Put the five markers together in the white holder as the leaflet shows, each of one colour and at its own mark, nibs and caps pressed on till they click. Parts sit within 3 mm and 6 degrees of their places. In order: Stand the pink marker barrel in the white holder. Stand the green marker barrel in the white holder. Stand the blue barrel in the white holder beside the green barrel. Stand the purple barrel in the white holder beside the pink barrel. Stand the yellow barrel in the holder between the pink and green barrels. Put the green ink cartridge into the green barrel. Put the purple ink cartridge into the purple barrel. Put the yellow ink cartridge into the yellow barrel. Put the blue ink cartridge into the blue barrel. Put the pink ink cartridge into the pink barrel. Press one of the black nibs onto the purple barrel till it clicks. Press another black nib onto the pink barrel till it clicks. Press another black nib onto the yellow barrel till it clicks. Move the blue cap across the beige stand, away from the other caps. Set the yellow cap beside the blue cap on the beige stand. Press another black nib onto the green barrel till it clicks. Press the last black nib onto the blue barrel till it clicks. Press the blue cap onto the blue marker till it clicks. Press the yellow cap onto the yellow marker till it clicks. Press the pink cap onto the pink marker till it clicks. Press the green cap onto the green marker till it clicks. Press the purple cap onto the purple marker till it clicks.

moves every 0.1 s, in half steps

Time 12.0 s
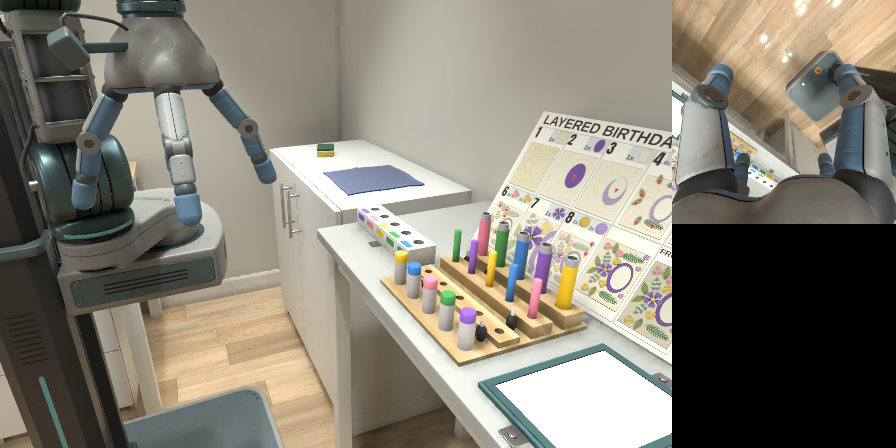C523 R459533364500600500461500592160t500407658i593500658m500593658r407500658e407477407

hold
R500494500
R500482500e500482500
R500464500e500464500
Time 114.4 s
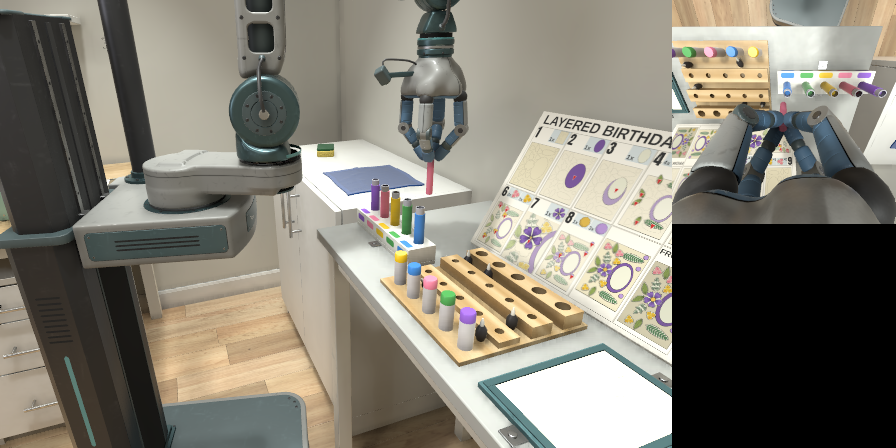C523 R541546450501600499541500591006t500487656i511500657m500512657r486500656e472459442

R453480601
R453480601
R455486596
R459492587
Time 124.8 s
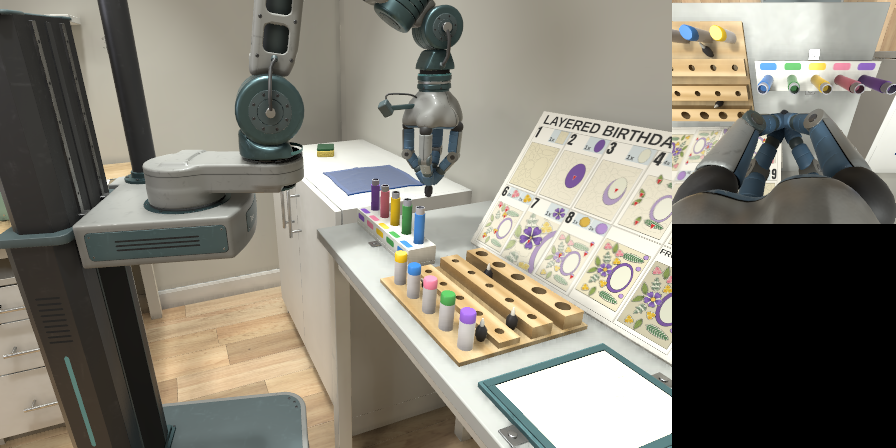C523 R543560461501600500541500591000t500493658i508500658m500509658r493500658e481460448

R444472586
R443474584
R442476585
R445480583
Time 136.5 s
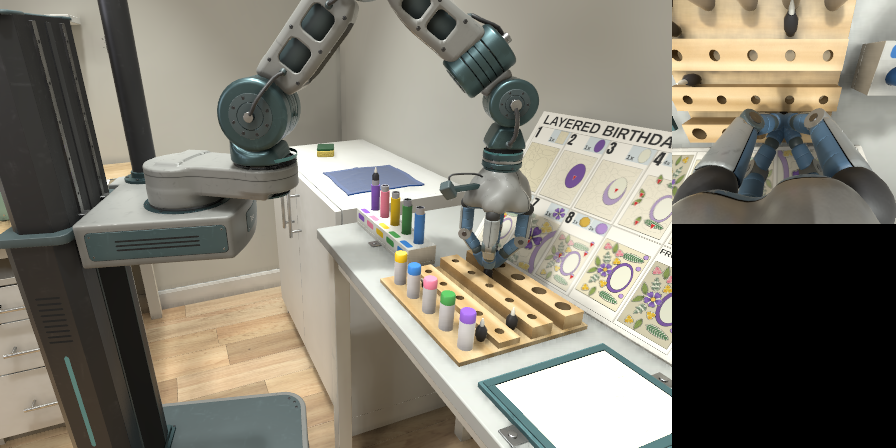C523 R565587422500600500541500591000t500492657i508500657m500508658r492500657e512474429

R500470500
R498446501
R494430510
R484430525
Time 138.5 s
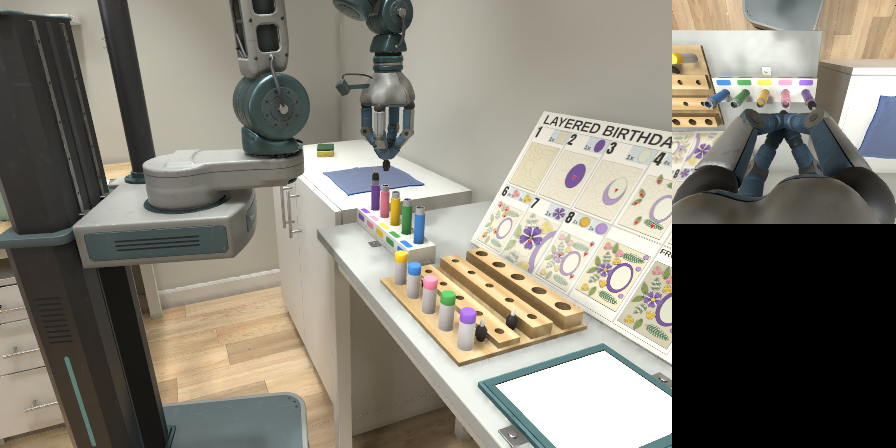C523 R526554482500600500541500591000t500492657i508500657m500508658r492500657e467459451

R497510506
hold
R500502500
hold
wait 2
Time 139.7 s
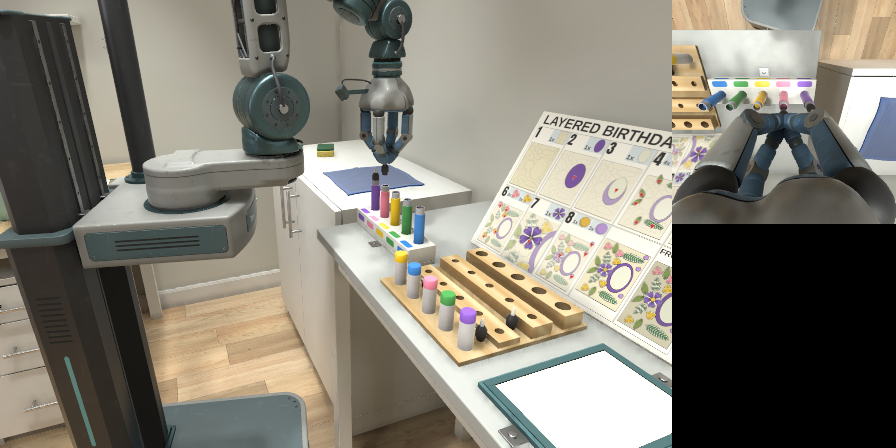C523 R525557483500600500541500591000t500492657i508500657m500508658r492500657e468459452

R503512501
R503512501
R500512500
R500510500
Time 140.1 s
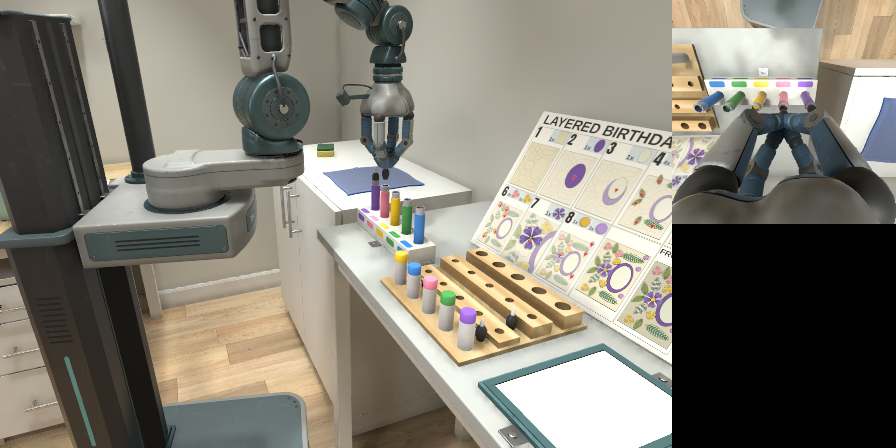C523 R526559483500600500541500591000t500492657i508500657m500508658r492500657e470459453

R500510500
R500512500
R500512500
R500512500
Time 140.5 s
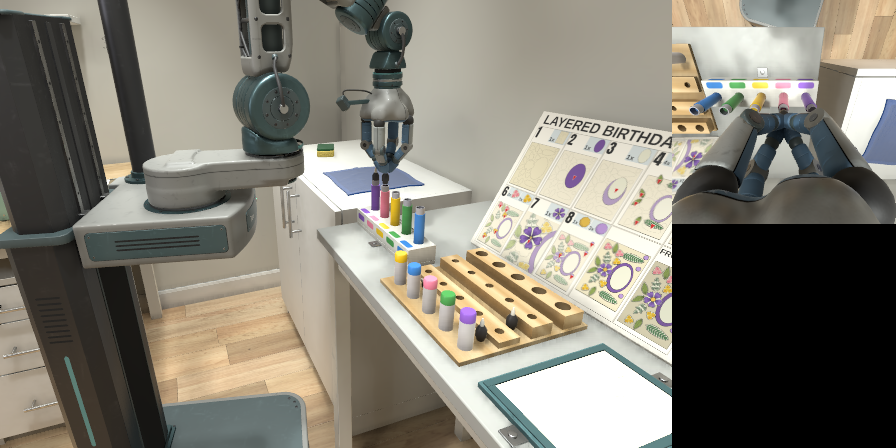C523 R526562483500600500541500591000t500492657i508500657m500508658r492500657e471459454

R500512500
R500512500t500513492i487500493m499480487r512500493
R500510500
R500510500
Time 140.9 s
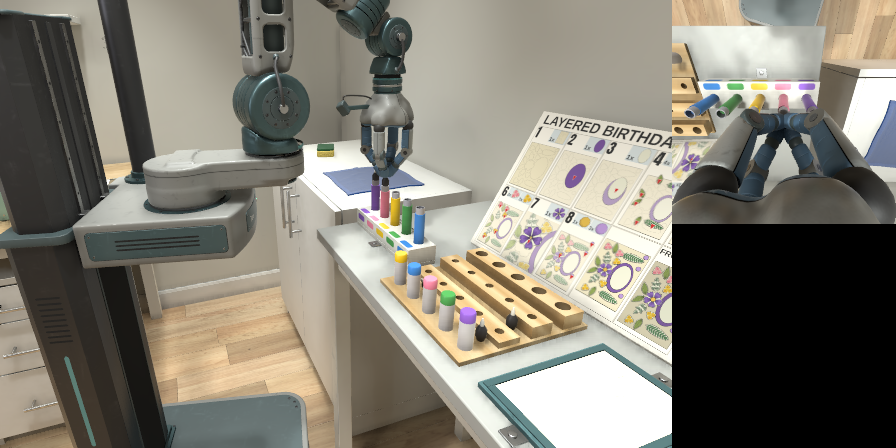C523 R526564483500600500541500591000t500493657i508500657m500508658r492500657e473459455

R500512500
R500516500
R499520498
R502500499500500500500t500511494i484500490m500482489r516500490
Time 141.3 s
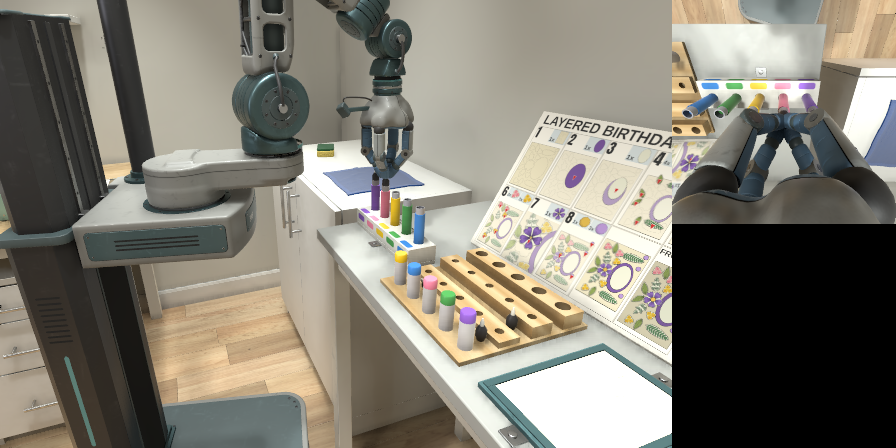C523 R526565483501600500541499591000t500492657i508500657m500508658r492500657e473459455

R500500500
hold
hold
hold
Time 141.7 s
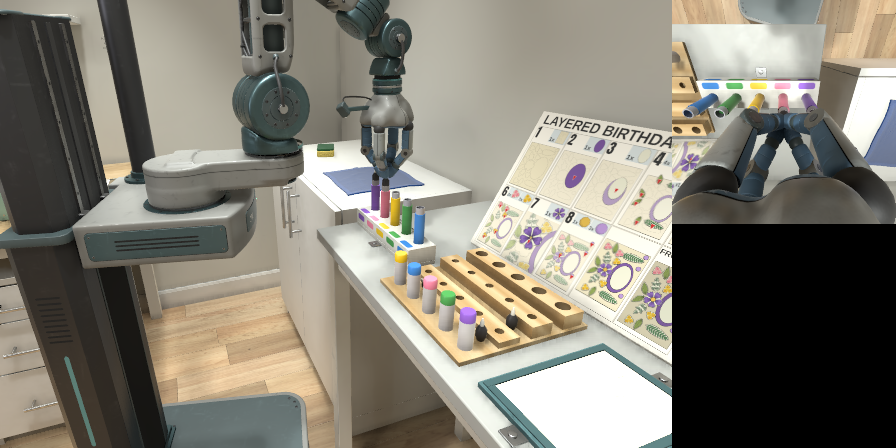C523 R526564483501600500541499591000t500492657i508500657m500508658r492500657e473459455

hold
R500500500
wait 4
Rt500506497i491500495m500490495r509500495
Rt500500499i500500499m500499500r500500499
Rt500497500i503500500m500503500r497500500
Rt500495500i505500500m500505500r495500500
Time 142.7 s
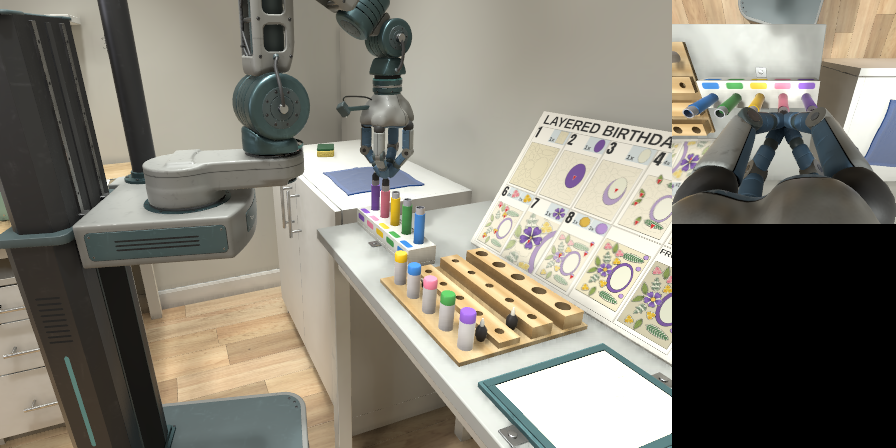C523 R526564483500600500541500591001t500490657i511500657m500510658r490500657e473459455

Rt500492500i508500500m500510499r492500500
Rt500492500r492500500
Rt500495500m500505499r495500500
Rt500499500m500501500
hold
Ri499500500
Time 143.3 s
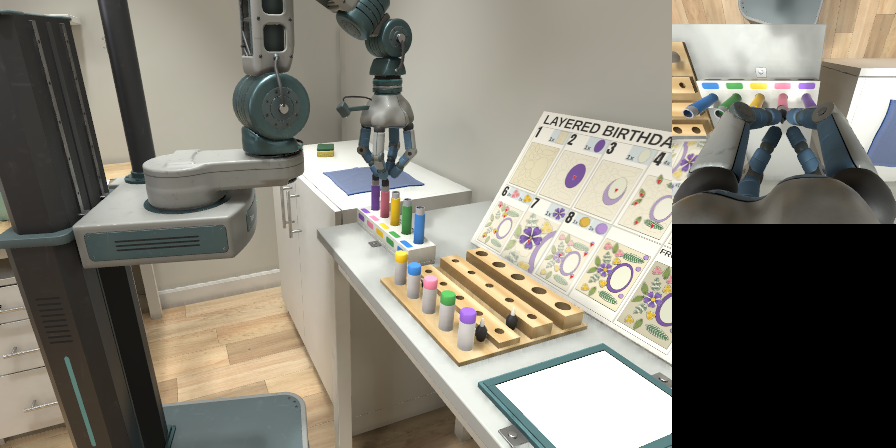C523 R526564483500600500541500591016t500483657i517500657m500517657r483500657e473459455

Ri499500500m500499500r501500500
hold
Rt500501500m500499500
R500498500
R501490497
R501478493
R507470476
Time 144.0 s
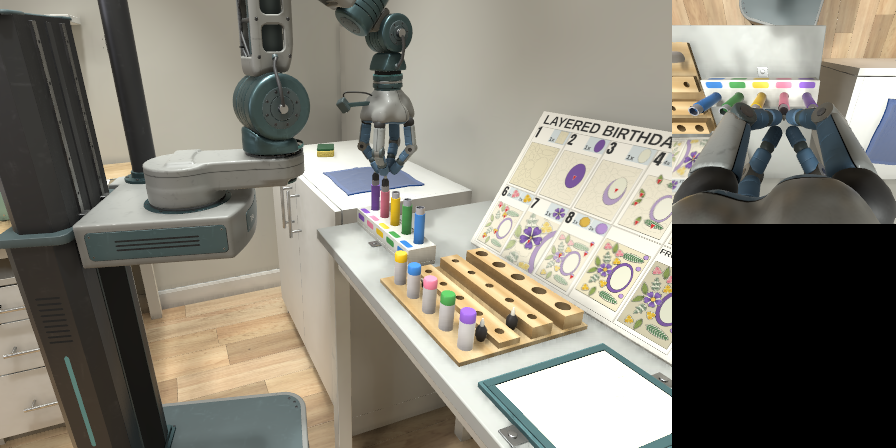C523 R526561482501600500541500591014t500484657i517500657m500517657r483500657e471459454

R515468457t500497500i503500500m500503500r497500500
R528478430
R537492409i502500500m500502500
R541506400
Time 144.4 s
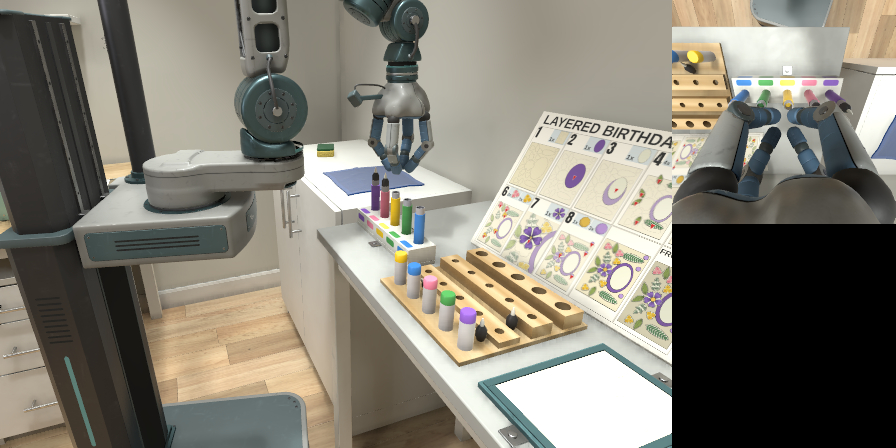C523 R532558467500600500541499591020t500481657i519500657m500519657r481500657e471459448

R541516397
R541520397
R539522396
R539522396
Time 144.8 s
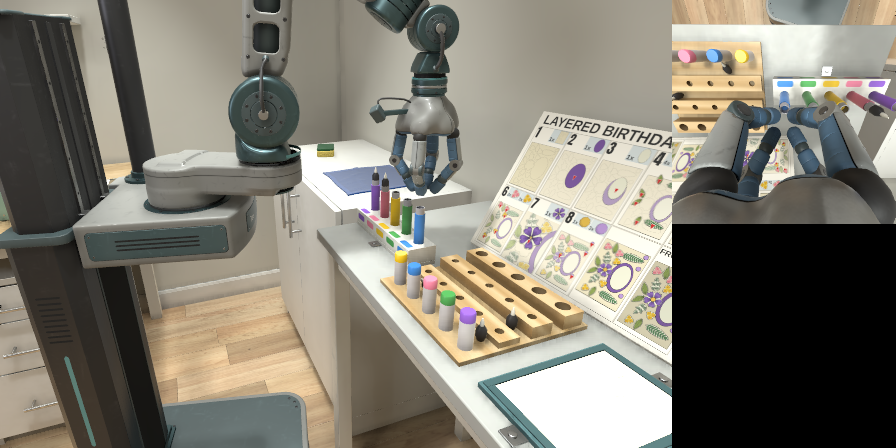C523 R541562445500600501541499591020t500481657i519500657m500519657r480500657e478459441

R539522396
R541522397
R541522397
R540522398
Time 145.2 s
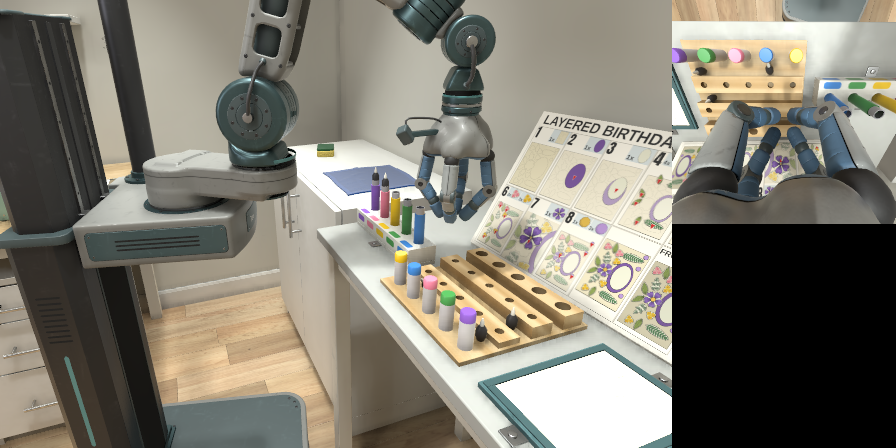C523 R549567423500600501541499591020t500481657i519500657m500519657r480500657e488462432

R540522398
R540522398
R540524398
R537528406
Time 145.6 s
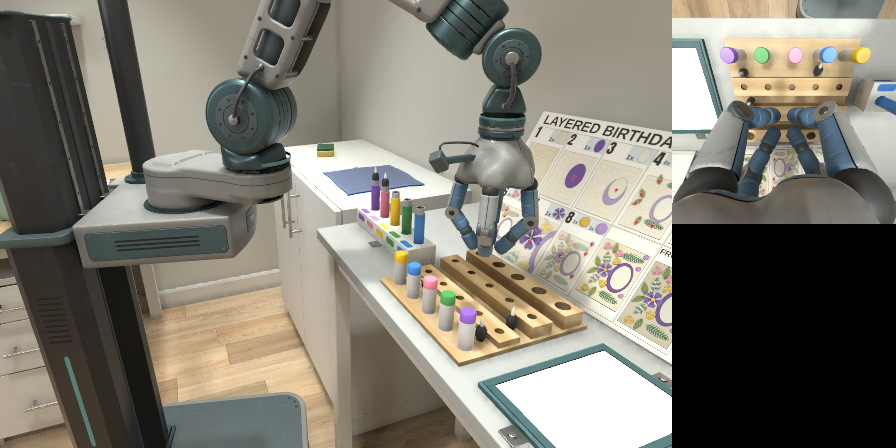C523 R558572402500600501541499591020t500481657i519500657m500519657r480500657e498467421

R533532415
R528532434
R519530455
R512524475
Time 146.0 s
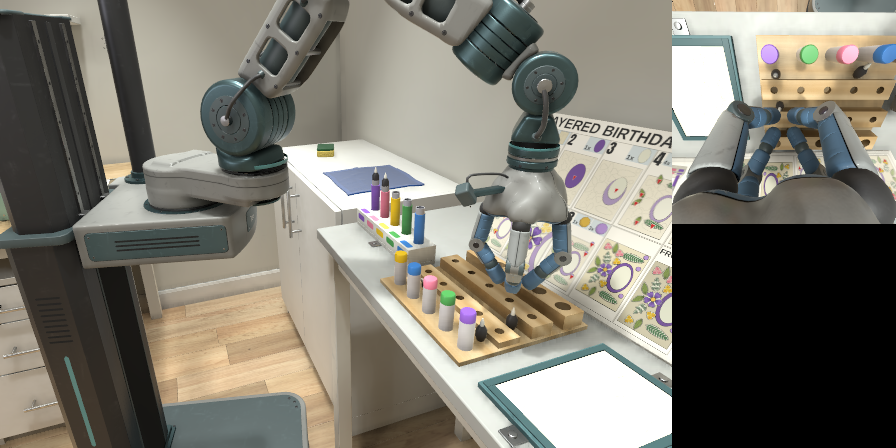C523 R563578389500600501541499591020t500481657i519500657m500519657r480500657e506474412

R505518488
R503510496
R500504500
hold
